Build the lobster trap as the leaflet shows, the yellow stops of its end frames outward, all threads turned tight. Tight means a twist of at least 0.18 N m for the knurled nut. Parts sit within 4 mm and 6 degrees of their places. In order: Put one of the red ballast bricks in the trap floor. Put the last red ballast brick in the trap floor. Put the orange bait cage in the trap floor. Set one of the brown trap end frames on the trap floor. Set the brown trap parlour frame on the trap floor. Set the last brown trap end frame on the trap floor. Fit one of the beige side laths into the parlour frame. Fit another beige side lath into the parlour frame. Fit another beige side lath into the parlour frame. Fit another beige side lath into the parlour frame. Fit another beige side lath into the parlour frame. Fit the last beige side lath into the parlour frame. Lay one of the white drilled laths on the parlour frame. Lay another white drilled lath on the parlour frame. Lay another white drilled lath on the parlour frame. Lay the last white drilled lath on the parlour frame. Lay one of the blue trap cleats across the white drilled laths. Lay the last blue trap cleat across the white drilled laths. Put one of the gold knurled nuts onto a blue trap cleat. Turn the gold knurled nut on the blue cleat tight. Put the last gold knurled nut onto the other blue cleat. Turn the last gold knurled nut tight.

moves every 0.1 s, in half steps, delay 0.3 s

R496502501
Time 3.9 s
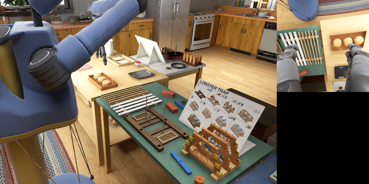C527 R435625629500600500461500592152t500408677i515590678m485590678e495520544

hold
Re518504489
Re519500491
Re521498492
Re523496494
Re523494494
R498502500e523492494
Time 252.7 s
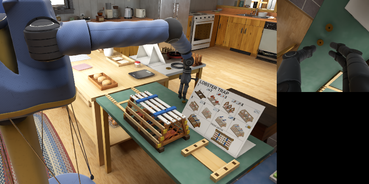C527 R588684595497600497457497410040t500468677i515531678m485530678e535548511

hold
hold
hold
hold
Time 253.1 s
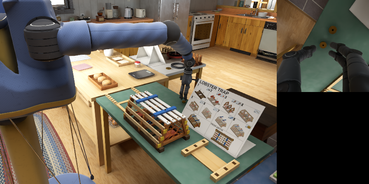C527 R590685596498600498457497410040t500468677i515531678m485530678e534552514

hold
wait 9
R496522499
R495542497
R493548497
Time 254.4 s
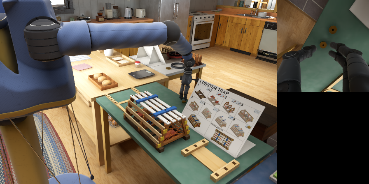C527 R590685597498600498457497410040t500468677i515531678m485530678e534552514

R496534499
R494520499
hold
hold
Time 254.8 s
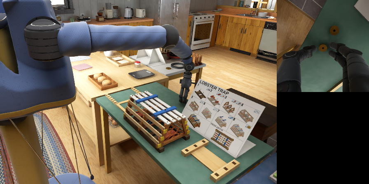C527 R590693596498600498457497410040t500468677i515531678m485530678e533557516

Rt500504500i500495500m500496500
Rt500512500i500487500m500488500
Rt500512500m500488500
Rt500503499i500498499m500498499
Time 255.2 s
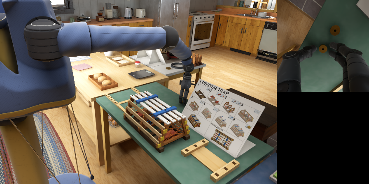C527 R590694596498600498457498410040t500468677i515531678m485530678e533559515

Rt500505498i500496498m500496498
Rt500508497i500494498m500495498
Rm500494499
hold
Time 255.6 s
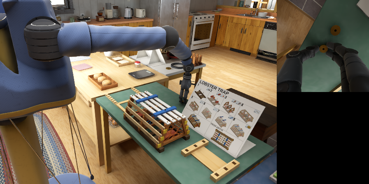C527 R590694596498600498457498410022t500477676i515521678m485521678e533559515

hold
R491484495
R481468487498496500500
R460450467500476500500e529476444
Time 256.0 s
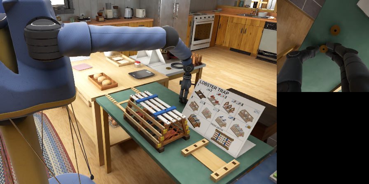C527 R590694596498600498457498410018t500479676i515519678m485519678e533559516

R438442448500454500500e540460416
R428434436500438500500e533436413
R419432435498428502500
R417428434498424502500
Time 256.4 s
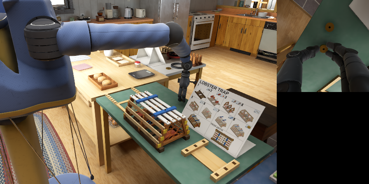C527 R584687592499600498468498405018t500479676i515519678m485519678e537553508

R415428436498422502500
R417430434498422502500
R419430433498424502500
R419428433498424502500
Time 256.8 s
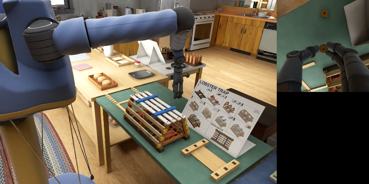C527 R568672578502600498519498402018t500479676i515519678m485519678e542533490

R417428432498424502500e490420435
R417428434498424502500
R417430434498422502500
R417442434496422503500
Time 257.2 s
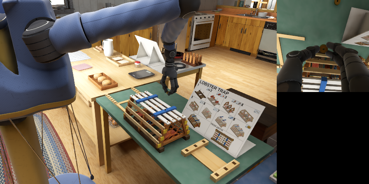C527 R551658563503600499568497427018t500479676i515519678m485519678e542514475

R415458432496424503500
R414482430498434502500e491470441
R415502432498450502500e498490445
R429512444498472502500e504508457
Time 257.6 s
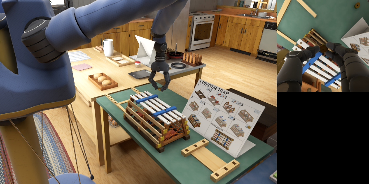C527 R534644549503600500597497475018t500479676i515519678m485519678e537496463

R446516459e508518466
R470510479
R487504494
hold
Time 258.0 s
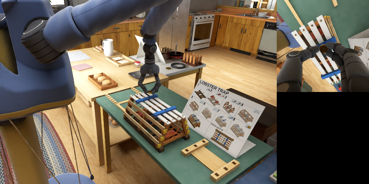C527 R519645535503600501600497505018t500479676i515519678m485519678e535490454

hold
hold
R496504501498500500500e511524484
R494510501498500498500e518538485
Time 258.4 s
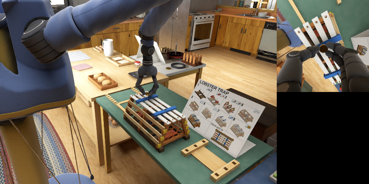C527 R516646533502600501600498505018t500479676i515519678m485519678e536491453

R494512503e519544480
R494508503e518542474
R496506501e514534473
R496506501
R496506503
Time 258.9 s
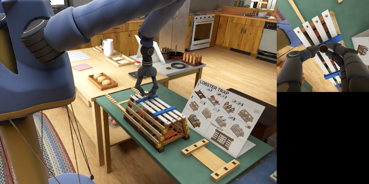C527 R516648533502600500600498505018t500479676i515519678m485519678e537495453

R496504503t500505499i500494498m500494498
hold
hold
hold
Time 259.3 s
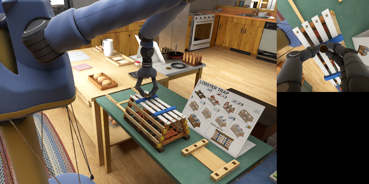C527 R516649533503600500600497505018t500479676i515519678m485520678e539498453

R497500505500540500500
R497500505500578500500
R497502505500596498500e511528484
R497502507500600498500
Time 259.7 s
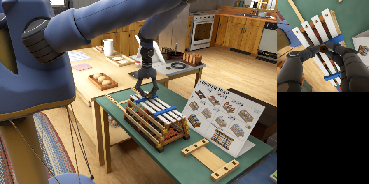C527 R516649533503600500600497502018t500479676i515519678m485519678e539498453

R497500507500600500500e511530480
R499500504500600500500
R499500504500600498500
R498500502500600498500e511532472
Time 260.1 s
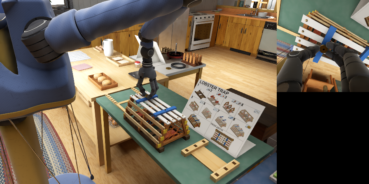C527 R516649534503600498583497445018t500479676i515519677m485520678e540501453

R498500502502602500500
R498500502502602500500e510532464
R498500502500600498500
R498500502500600498500
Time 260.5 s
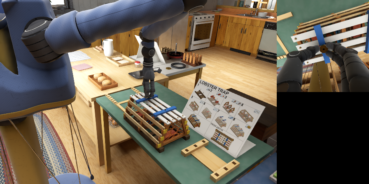C527 R517649534501600497516497401018t500479676i515519677m485520678e542506451

R498500502500600500500e509532462
R498500500500600500500
R498500500500600500500
R498500500500602498500e507532462
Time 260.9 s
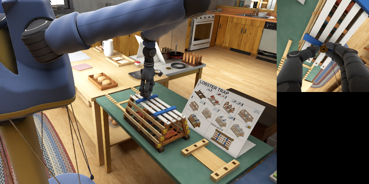C527 R517649534499600497445497416018t500479676i515519678m485520678e543510448

R498500498500602498500
R496500501500600498500e506530464
R496500501502598500500
R496500501502598500500e504528463
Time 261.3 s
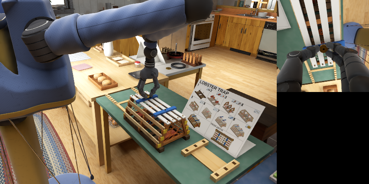C527 R517649533498600498406497466018t500479676i515519678m485519678e544514444

R496500499500598500500
R494500501500596500500
R494500501500596498500e503528471
R494500501500596498500t500507498i500496499
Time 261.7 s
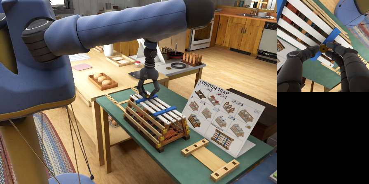C527 R517649533498600501411498545018t500479676i515519677m485519677e545518440

R494500501500596500500e502524475
R494500501500596500500
R494500501500596500500e502524477
R492500503500596500500
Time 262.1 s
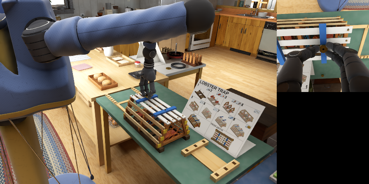C527 R517649533499600502462498592018t500478676i515518677m485519677e545522438

R492500503500596498500e503522483
R494500503500596498500e503520483
R494500503500574500500t500503499i500498499m500497499
R494500503502538500500t500499500i500499500m500499500
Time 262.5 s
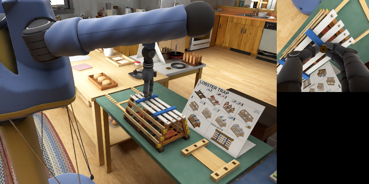C527 R516649533500600502531498595018t500478677i515518678m485519677e546525438

Rt500498500i500501500m500501500
Rt500497500i500503500m500503500
Rt500496500i500504500m500504500
Ri500504500
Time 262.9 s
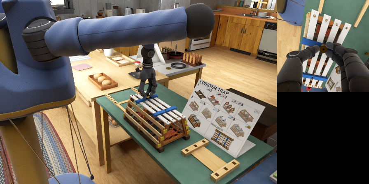C527 R516649533502600502568497573019t500477677i515518678m485520678e546527438

Ri500504500
Rm500502500
hold
R496498503i500501500
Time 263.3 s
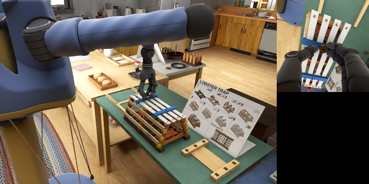C527 R516650533502600502568497574027t500473677i515523678m485524678e546527438

R496496503
hold
hold
hold
R498500500500462500500
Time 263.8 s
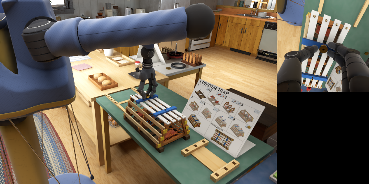C527 R516649533502600502568497574030t500473677i515525678m485525678e546527438

R500498500500424500500e497498470
R500498500500406500500
R500498502500404498500
R500500500500402498500e496498480
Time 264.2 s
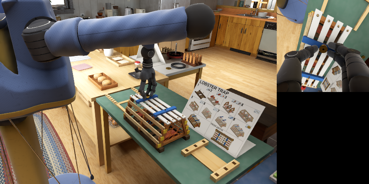C527 R516649533501600502553497585030t500473677i515525678m485525678e546527438

R498500500500402500500
R498498502500402500500
R498500502498404500500e498496488
R498500502500404500500
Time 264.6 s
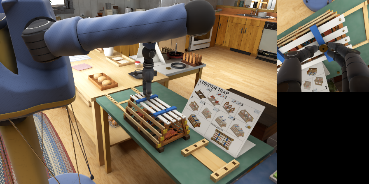C527 R517649533500600503485497599030t500473677i515525678m485525678e546524437

R497498505500402500500
R499498504500402498500e499494492
R499500504500402498500
R497500505500402500500e497492496
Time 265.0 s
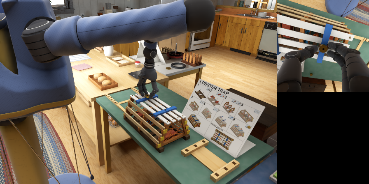C527 R517649533498600502424497565030t500473677i515525678m485525678e545521438

R496500503500404500500
R496498503500404500500e497490494
R496500503500402498500
R495498505500402498500
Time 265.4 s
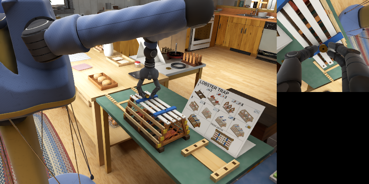C527 R517649533497600501400497498030t500473677i515525678m485525678e545517441

R494498503500400500500e496490501
R494500503500400500500
R494500503500398500500
R494500501500398498500e497490496
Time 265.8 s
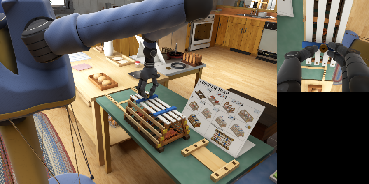C527 R517649534498600499426498433030t500473677i515525678m485525678e544513444

R496500501500398498500
R494498503500398500500e495488497
R494500503498400500500
R496498501500402500500
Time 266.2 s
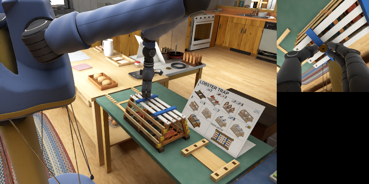C527 R517649533500600498491498400030t500473677i515525678m485525678e543509447

R496498501500402500500e498494486
R496500499500402500500
R494500501500402500500e498492488
R496500501500402500500t500505500i500496500m500495500
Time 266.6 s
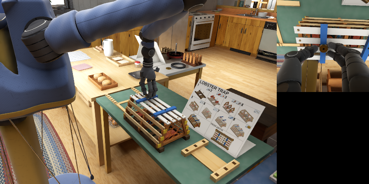C527 R516649534501600498560498420030t500473677i515525678m485525678e541504450

R498498500500404498500
R496500501500410500500t500505500i500496500m500495500e498498480
R496500501500442500500t500501500i500496500m500496500
R496500501500484500500t500506498i500497499m500497499
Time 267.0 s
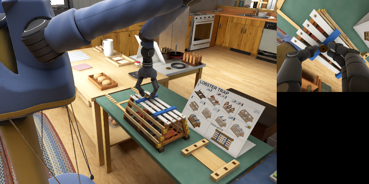C527 R516649533502600499598498480025t500475677i515523678m485523678e540500452

R498500502500538500500t500512495i500493497m500493497
R496500503500578500500t500515494i500492497m500491496e511526480
R498500502500596500500
R499498504500598500500t500515494i500492497m500490496
